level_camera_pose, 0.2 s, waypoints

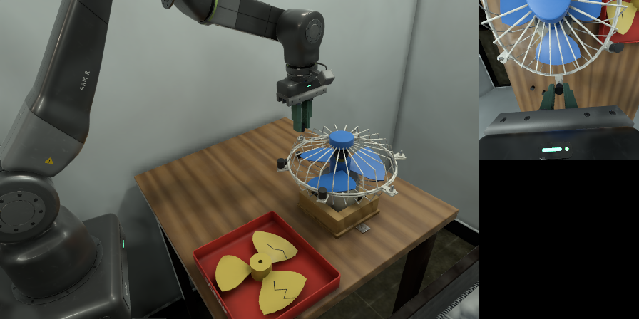R 111 385 712, 0 100 0, -86 0 -51, 17. Camera 571, -6 55 83, 99 11 0
R528596428500600500414500449017

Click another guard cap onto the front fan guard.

R528597428500600500414500449009
